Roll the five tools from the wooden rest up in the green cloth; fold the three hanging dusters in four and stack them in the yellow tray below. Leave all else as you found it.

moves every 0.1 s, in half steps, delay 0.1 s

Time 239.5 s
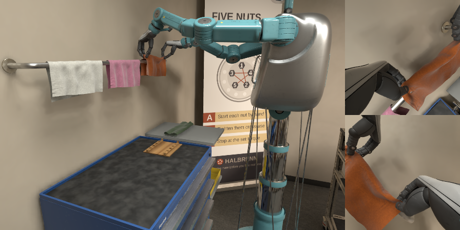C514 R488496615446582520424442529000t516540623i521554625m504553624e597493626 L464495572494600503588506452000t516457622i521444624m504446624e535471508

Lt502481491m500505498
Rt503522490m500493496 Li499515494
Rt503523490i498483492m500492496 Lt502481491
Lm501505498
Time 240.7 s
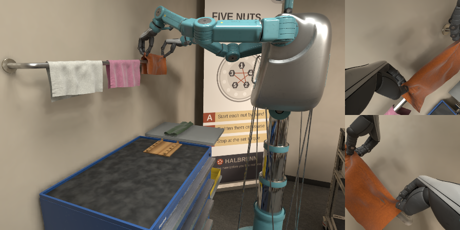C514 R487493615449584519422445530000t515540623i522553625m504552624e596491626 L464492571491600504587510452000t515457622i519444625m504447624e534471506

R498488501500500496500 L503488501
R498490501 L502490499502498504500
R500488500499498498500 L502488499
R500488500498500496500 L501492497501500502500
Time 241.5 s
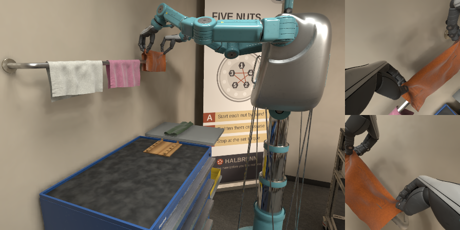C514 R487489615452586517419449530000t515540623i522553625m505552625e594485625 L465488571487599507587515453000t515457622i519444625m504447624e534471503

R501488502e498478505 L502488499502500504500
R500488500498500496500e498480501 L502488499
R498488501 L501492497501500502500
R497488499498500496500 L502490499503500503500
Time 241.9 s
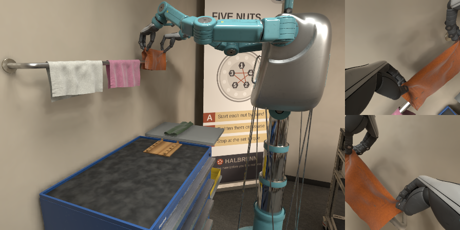C514 R487486615455587517418452531000t515540623i522553625m505552625e593481625 L465485571485598508587517453000t515457622i519444625m504447624e534470502

R498490501 L502490499
R498488501501500497500e497480499 L502490499502500504500
R500490500500500496500e498476501 L502490499
R500490500e498478501 L502492499501500502500
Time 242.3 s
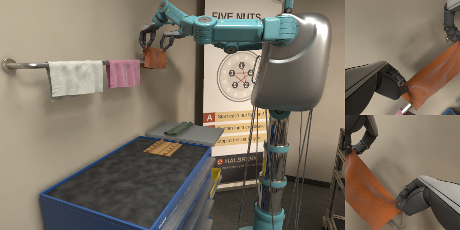C514 R487484615457589517417454531000t515540623i522553625m505552625e593477624 L465483571482598509586520454000t515457622i519444625m504447624e533471501

R500494500 L500494500501500502500
R498496501 L500496500
hold
hold
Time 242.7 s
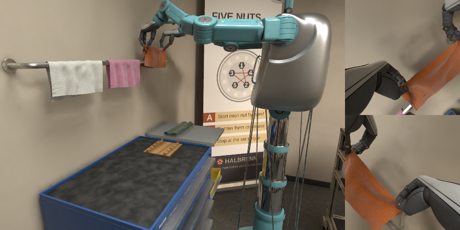C514 R487483616457589516417454531000t515540623i522553625m505552625e593476624 L465482571482598510586521454000t515457622i519444625m504447624e533470501

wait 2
R502496499499500498500 L500498500501500502500
R502494499e499484503 L502494499
R500488500499500498500e501480502 L502490499502500504500
R500484500499500498500e500478500 L504486498502500505500
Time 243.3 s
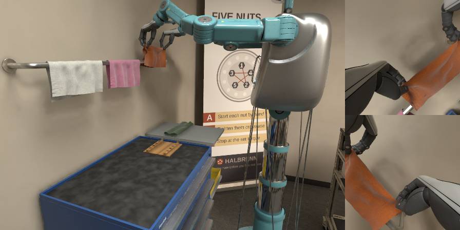C514 R487482615458589516416455531000t515540623i522553625m505552625e593473624 L466481571480597510586522454000t515457622i519444625m504447624e533470500

R502480499498500496500e500472496 L504480498505500506500
R502474499498500495500e499468494 L504476498506502508500e499492483
R502468499498498495500e499464492 L505472498505502511500
R504468498498500495500e500462491 L509472496505500511500
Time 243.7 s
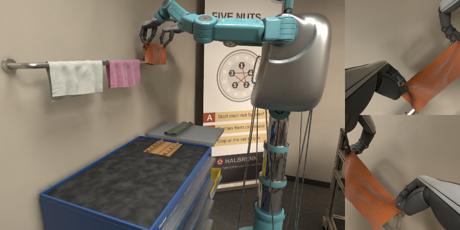C514 R487477615461591514415458532000t515540623i522553625m505552625e593467623 L466476571474596514584529454000t515456622i519444625m504447624e533469496

R510470498498500495500e504466498 L514474496506500508500
R518476496e504478509 L517480494506500508500
R524482496499500498500e510486522 L525486493503500507500
R530490493499500498500e512498527 L533492491502500505500
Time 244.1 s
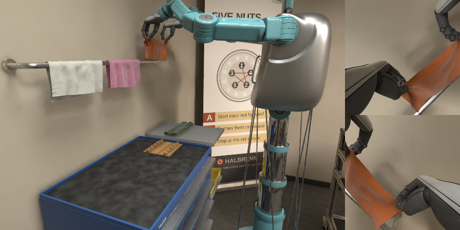C514 R490472614463592513414461532000t515540623i522553625m505552625e594462625 L470472569468593517582536455000t515456622i519444625m504447624e533470492

R538494492 L539496489502500505500
R543502489500500500500 L543504489502500504500
R547510492501500502500 L547510492501500502500
R547518496 L547516496501500502500
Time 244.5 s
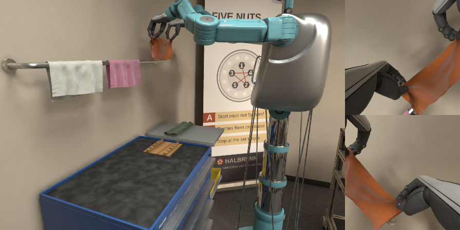C514 R499472612463592514414460532000t515540623i522553625m505552625e597464633 L479472567465592519581540456000t515456622i519444625m504447624e533473486

R544526504500500500500 L543524503
R540532510500500500500 L540530510
R537538514 L536538517502500499500
R533544520500500500500 L534544522503500501500
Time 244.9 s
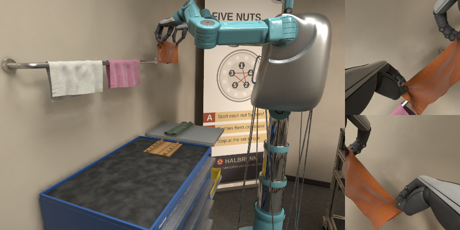C514 R508478614462591514414459532000t515540623i522553625m505552625e602470642 L487478569464591520580541457000t515456622i519444625m504447624e533477484

R531548525 L533550525
R530550528500500500500 L530552528
R531552530 L531552530
R529554531500500500500 L531552530
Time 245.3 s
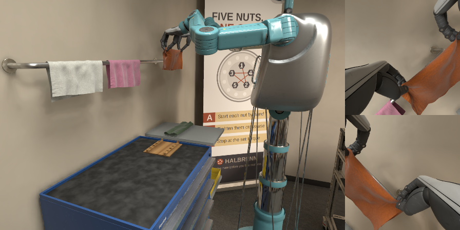C514 R515488620461591514415459532000t515540623i522553625m505552625e609478649 L494489575464591520580542457000t515456622i519444625m504447624e534484486

R528554529 L528552529
R528554529 L527552530e504522518
R526554528 L526554528501502502500
R523554527500500500500 L526556528
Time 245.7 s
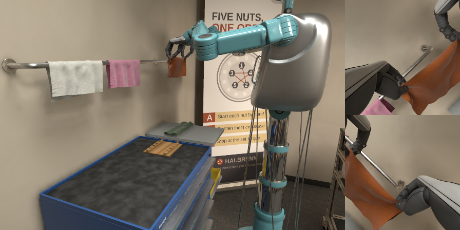C514 R521500626461591514415459532000t515540623i522553625m505552625e617485655 L500500581463591521580542456000t515456622i519444625m504447624e534489490

R521556528 L521558528
R519558529 L519558527
R517560528 L516558526
R516560526 L516560526
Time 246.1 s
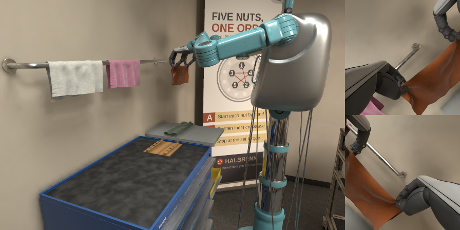C514 R525512632461591514415458532000t515540623i522553625m505552625e624492659 L504512587463591521579542456000t515456622i519444625m504447624e537496494

R515560524 L516560526e510524522
R513558525 L513558525
R513554523 L512552521
R512548521 L511548519
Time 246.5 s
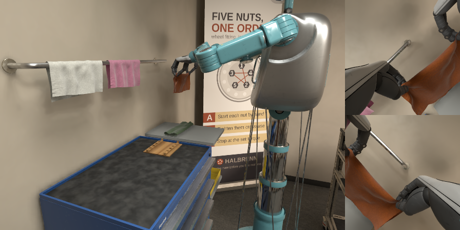C514 R528524637461591514415458532000t515540623i522553625m505552625e630498661 L507525592463591521579542456000t515456622i519444625m504447624e539502498

R509540516e518510505 L510540517
R508532512 L508532512
R504522509 L506522508
R502514505 L502514505
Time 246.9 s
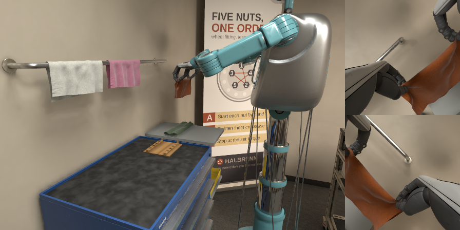C514 R530531639461591514415458532000t515540623i522553625m505552625e633500661 L509532595463591521579542456000t515456622i519444625m504447624e541505500

R502506504
hold
L500500500
hold
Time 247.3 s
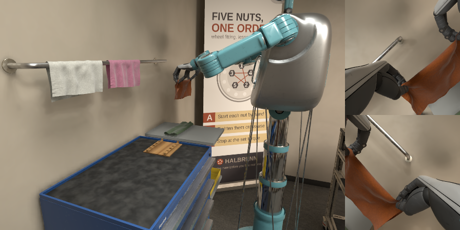C514 R530532640461591514415458532000t515540623i522553625m505552625e634500661 L509532595463591521579542456000t515456622i519444625m504447624e541506501

hold
hold
R500506500e502520495 L500506500e508518503
R499518498e505552487 L500518500e520552504
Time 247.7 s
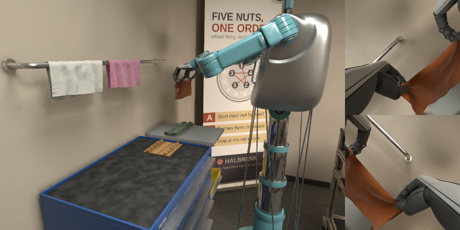C514 R530532640461591514415458532000t515540623i522553625m505552625e634501661 L509533595463591521579542456000t515456622i519444625m504447624e542507501

R499534498e505576482 L500534500e527580507
R500546500e506586480 L500546500e531592510
R501556502e507590477 L500554500e534592511
R500550500e504580480 L500550500e528580509
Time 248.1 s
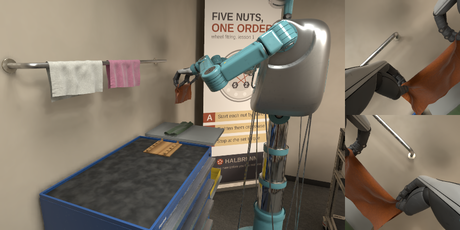C514 R530542640461591514415459532000t515540623i522553625m505552625e635519657 L509542595464591521580542456000t515456622i519444625m504447624e548525502

R500546500e503570483 L500546500e524572509
R499542498e502564486 L500542500e519566509
R500542500e501562487 L500542500e518562510
R500540500e501562487 L500540500e518562510
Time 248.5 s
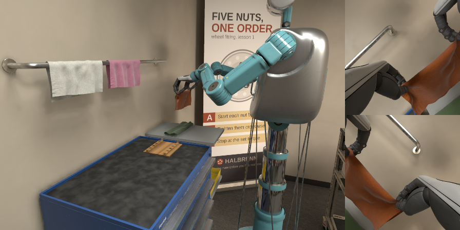C514 R530551640461591514415459532000t515540623i522553625m505552625e636533654 L509552595463591521579542456000t515456622i519444625m504447624e552540504

R500540500e500564485 L500540500e521564512
R500542500e501566482 L500542500e524566513
R500540500e500568480 L500540500e527566516
R500532500e495566480 L501532502e526564519
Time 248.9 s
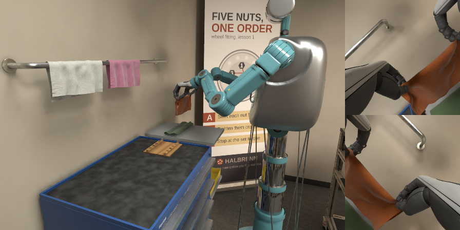C514 R530560640461591514415458532000t515540623i522553625m505552625e636547650 L509560595463591521579542456000t515456622i519444625m504447624e557554506

R500516500e495552480 L500516500499498503500e525548522
R500504500501500502500e497526484 Le519524513
hold
L502502499500500500500
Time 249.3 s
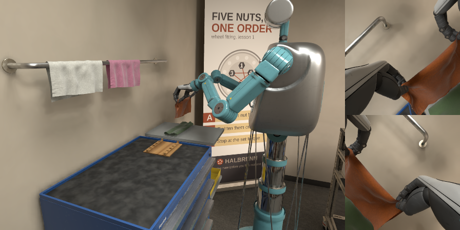C514 R530562640460591514415458532000t515540623i522553625m505552625e635554647 L509562595462590520579543457000t515456622i519444625m504447624e561560509

R500502500
hold
hold
hold
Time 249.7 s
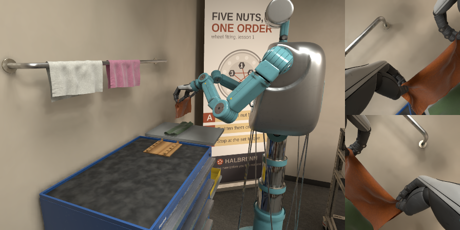C514 R530562640460591514415458532000t515540623i522553625m505552625e635554647 L509562595462590520579543457000t515456622i519444625m504447624e561560509

hold
hold
hold
hold
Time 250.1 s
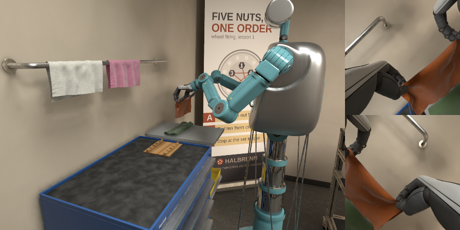C514 R530562640460591514415458532000t515540623i522553625m505552625e635554647 L509562595462590520579543457000t515456622i519444625m504447624e561560509

hold
hold
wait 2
R500506500 L500504500
R502512499 L503510501e494498492
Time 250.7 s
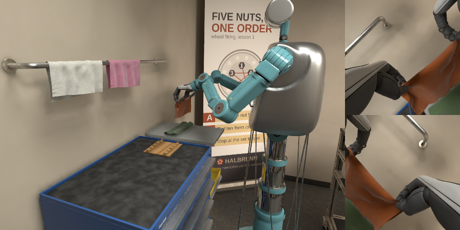C514 R530562640460591514415458532000t515540623i522553625m505552625e635554647 L509562595462590520579543457000t515456622i519444625m504447624e561560509

R506522499 L506522499e488496483
R508530499 L508530499
R508538499 L508538499
R511542500 L511542500501502497500
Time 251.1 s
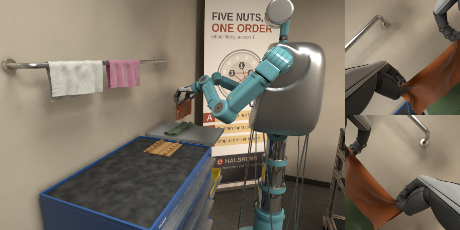C514 R531567640460591514415458532000t515540623i522553625m505552625e638556646 L510567595462590520579543457000t515456622i519444625m504447624e561561506

R513544499500502500500 L513544499
R512542497 L514542496
R513538494 L514538496
R515534495 L515536493
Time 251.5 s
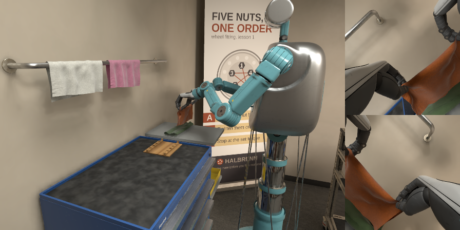C514 R533576639460591515415458532000t515540623i522553625m505552625e643560644 L513576594464591521579542456000t515457622i519444625m504447624e565564504

R517532494 L516530493
R516528493 L518528492
R517526490 L518526492
R518526492 L518526492e509508487
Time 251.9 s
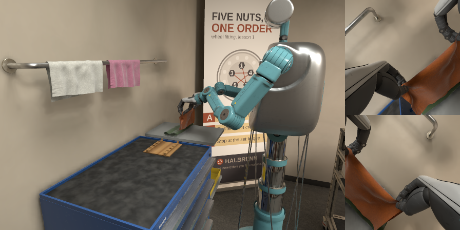C514 R537583638460591515415458532000t515540623i522553625m505552625e647562642 L517583593463591521580542456000t515457622i519444625m504447624e568567501

R518526492 L519524494e509508487
R520524491 L518524492e512508488
R520522491 L520522491
R520520491503500501500 L522520490501500502500
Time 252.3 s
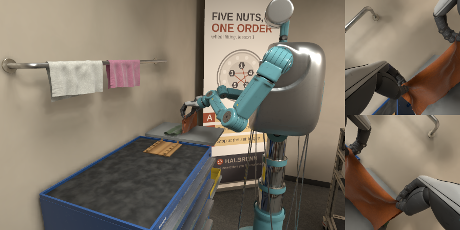C514 R541588636460591515415458532000t515540623i522553625m505552625e652564641 L520588591463591521579542456000t515456622i519444625m504447624e571568498

R522518490 L522518490502500504500
R522514490502500504500 L522516490502498504500
R522514490500500504500 L522514490502500504500
R522516490502500504500e527506497 L522516490502500504500
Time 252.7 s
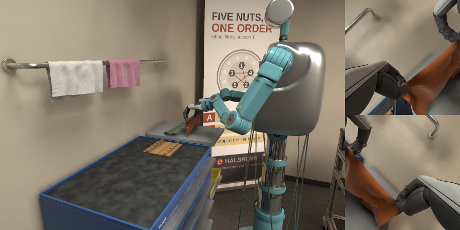C514 R545591634459590516416456532000t515540623i522553625m505552625e657566639 L525592589461590522579544457000t515456622i519444625m504447624e575571495

R520518491502500505500e526506495 L520520491502500505500
R518520492502500505500 L518520492502500505500e527512488
R518522492502500505500 L518520492502500505500
R518522492502500505500 L518520492503500507500
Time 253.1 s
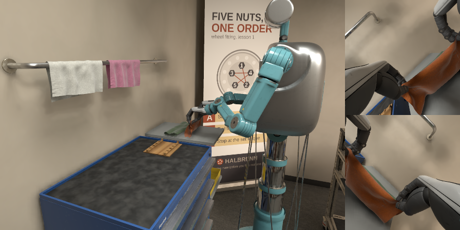C514 R549595632455588517418452531000t515540623i522553625m505552625e662568637 L529595587458588523577548458000t515456622i519444625m504447624e580573493

R518522492501500508500 L518522492503500507500
R518520492501500508500 L518522492504500505500
R520520491502500505500 L518520492504500505500
R520522491502500505500 L520522491502500505500
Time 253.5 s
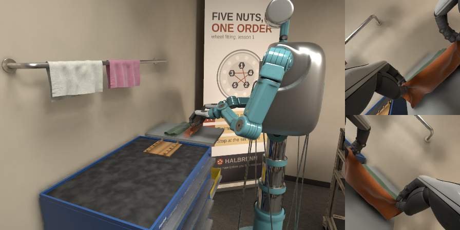C514 R553600630451585518420447530000t515540623i522553625m505552625e668570633 L533600585454585526575552459000t515456622i519444625m504447624e584575490

R518522492503500507500 L517522490503500507500
R518522492503500507500 L518520492503500507500
R518520492502500505500 L518520492502500505500
R518520492502500505500 L518522492502500505500
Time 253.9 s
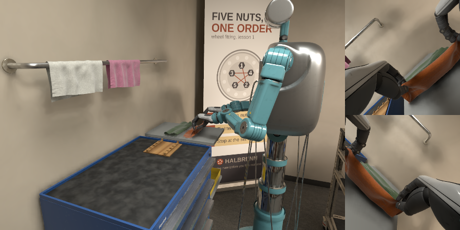C514 R557604628447582520423443529000t515540623i522553625m505552625e673571627 L537604584450582527572557460000t515456622i519444625m504447624e588576487

R518520492502500505500 L518520492503500507500
R518520492503500507500 L520520491503500507500
R518518492501500508500 L520518491504500505500
R520516491501500506500e523504472 L520516491504500505500
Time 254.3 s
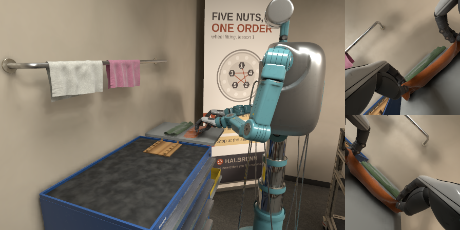C514 R561608627443579522426439528000t515540623i522553625m505552625e678573621 L541608582447579529569561462000t515456622i519444625m504447624e592576485

R520514491502502505500e522504475 L518512492502500505500
R520510491503502507500e520504471 L520510491503500507500
R518508492503500507500e520502471 L518510492
R516508493e515500476 L515508493502500505500
